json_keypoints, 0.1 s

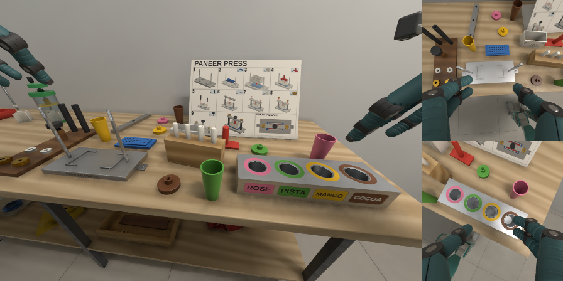R 425 -237 169, 30 15 -94, 44 -90 0, 70, tips 0 -44 145, 12 43 146, -12 43 146. L 434 356 243, 40 -6 -91, -13 -99 0, 70, tips 0 44 146, 12 -43 147, -12 -43 147. Base. Head 5 30. Camera 198 8 265, 86 8 -50, 9 -100 0
{"right": {"points": [388.1, -254.4, 282.0, 404.7, -196.2, 169.0, 444.5, -277.2, 169.1], "thumb": [0.0, -44.1, 145.1], "index": [11.5, 43.3, 146.4], "middle": [-11.5, 43.3, 146.4]}, "left": {"points": [385.6, 362.8, 352.1, 428.2, 311.7, 242.7, 440.2, 400.5, 242.6], "thumb": [0.0, 44.1, 145.5], "index": [11.5, -42.6, 146.5], "middle": [-11.5, -42.6, 146.5]}, "base": [0.0, 0.0, 0.000], "head": [0.087, 0.523]}

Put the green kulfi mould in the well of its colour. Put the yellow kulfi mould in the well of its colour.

{"right": {"points": [387.7, -213.9, 273.9, 397.4, -154.1, 160.9, 446.6, -230.0, 161.0], "thumb": [0.0, -44.6, 144.9], "index": [11.5, 43.4, 146.3], "middle": [-11.5, 43.4, 146.3]}, "left": {"points": [424.8, 375.3, 350.2, 471.3, 328.6, 240.4, 474.6, 418.0, 240.2], "thumb": [0.0, 43.2, 145.4], "index": [11.5, -42.8, 146.5], "middle": [-11.5, -42.8, 146.5]}}
